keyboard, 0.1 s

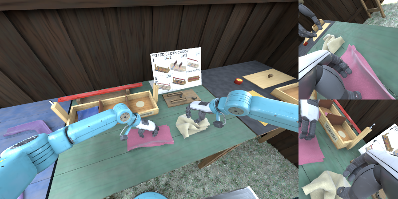R 225 462 322, 0 100 0, -61 0 79, 25, tips 15 27 124, 21 67 125, 4 67 125. L -7 550 273, 0 100 0, -99 0 -15, 45, tips 15 -18 124, 21 -78 125, 4 -79 125. Base. Head -10 45. Camera 1374, 0 71 70, 100 0 0

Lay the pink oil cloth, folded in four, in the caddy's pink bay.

L> f3 z3
